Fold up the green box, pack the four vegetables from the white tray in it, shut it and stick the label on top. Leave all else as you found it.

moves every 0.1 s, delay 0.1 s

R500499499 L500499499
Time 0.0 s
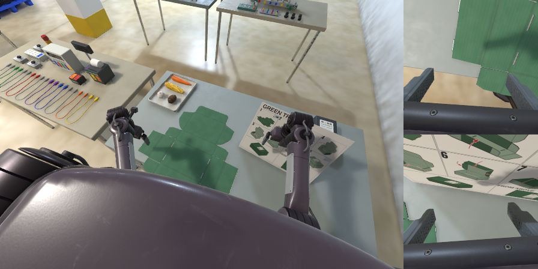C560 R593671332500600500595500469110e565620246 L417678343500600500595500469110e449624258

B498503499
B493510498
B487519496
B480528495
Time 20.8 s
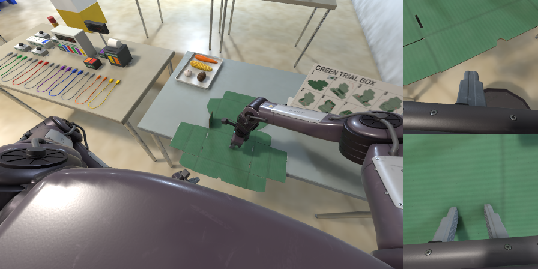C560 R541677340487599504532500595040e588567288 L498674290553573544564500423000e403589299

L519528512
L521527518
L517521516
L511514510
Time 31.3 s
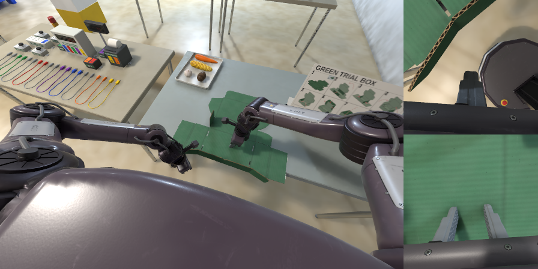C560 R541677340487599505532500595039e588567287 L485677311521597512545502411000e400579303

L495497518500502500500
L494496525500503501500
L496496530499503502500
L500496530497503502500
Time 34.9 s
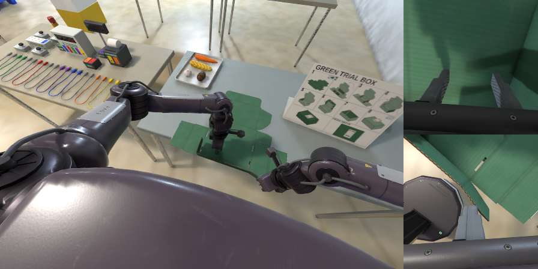C560 R562657287491597522590499543000e628558240 L523674332504600499471500404071e450581324

R499537492500501500500 L502510497
R499537498 L499511499500501500500
R499529499e495511509 L498508499
R498517499 L499507499
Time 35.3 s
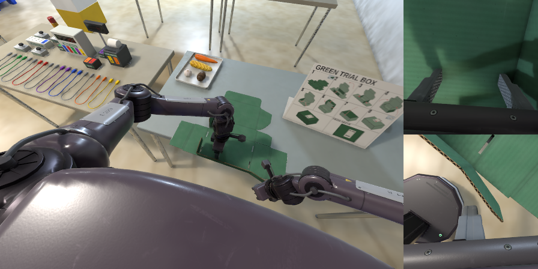C560 R562671284492597522591498541000e628565239 L524677330505600498465500406085e452583323

R499508500
hold
hold
hold
hold
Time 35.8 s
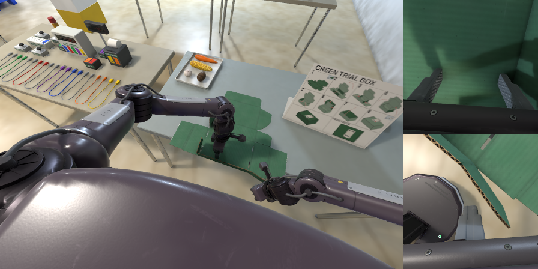C560 R562676284492597522591498541000e627567241 L525677331504600499465500406085e453583324

hold
R498499501
hold
R499500501
hold
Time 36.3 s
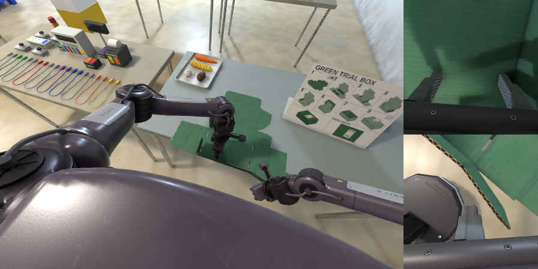C560 R561676285492597522591498541000e627567242 L525677331504600499465500406085e453583324

hold
R503500503
R508500507
R515498514500499500500
R519497520498498500500
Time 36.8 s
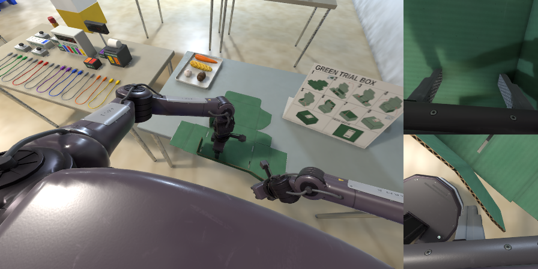C560 R563676286492597522591498541000e627567241 L525677331504600499465500406085e453583324

R517495525495497500500
R513494529493496499500
R507495531492495498500e488495535
R500497532492494497500e483495542
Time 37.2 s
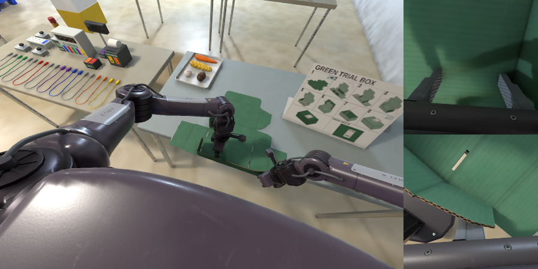C560 R570674297491598516589501545000e626565246 L525677331504600499465500406085e453583324

R493498531493493496500e477501543
R487499529494493496500e474503541
R480500525495493496500
R474500521497492497500
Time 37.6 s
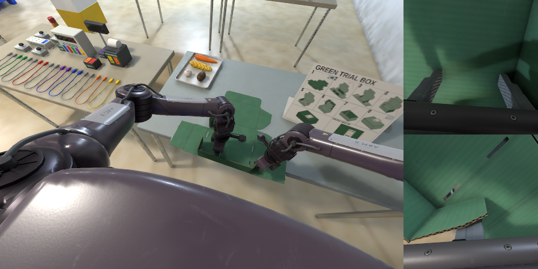C560 R568674310495600504584502554000e617564264 L525677331504600499465500406085e453583324

R469500513499492500500
R466500504501493503500
R466500497503493506500
R469500491504493508500
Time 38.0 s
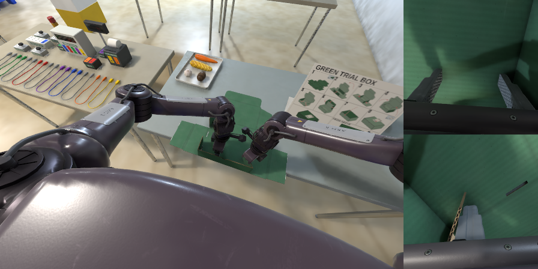C560 R556673316495600501577503563000e608566274 L525677331504600499465500406085e453583323

R477500488503495507500
R483500488503496505500e504502495
R489500491502498503500e503500497
R495500494501499502500e501499499
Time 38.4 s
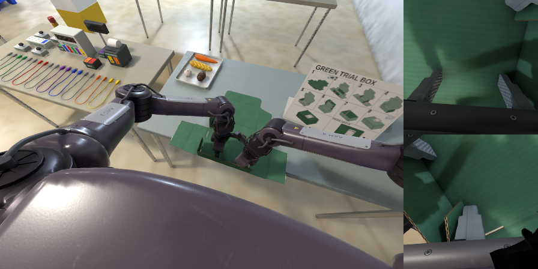C560 R545674312486599505572507569000e609568272 L525677331504600499465500406085e453583324

R497500497e501500499
R499501499499500500500
R504500503498502498500
R513499509498503496500
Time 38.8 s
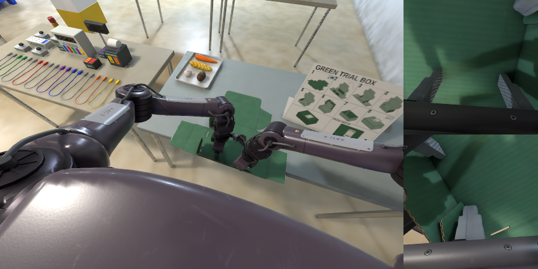C560 R543674310484599506570507571000e609568272 L525677331504600499465500406085e453583324

R528497513497506493500
R541494514496509491500
R547489508497510493500
R549485502499509498500e521485481
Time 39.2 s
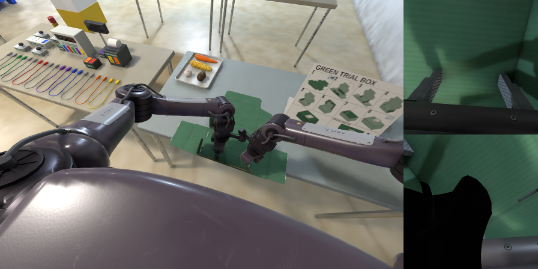C560 R552673315492600503576504565000e609566273 L525677331504600499465500406085e453583323

R548484502503504504500e528484470
R546486509508498508500e528487464
R543492521512489514500
R541498532516480519500
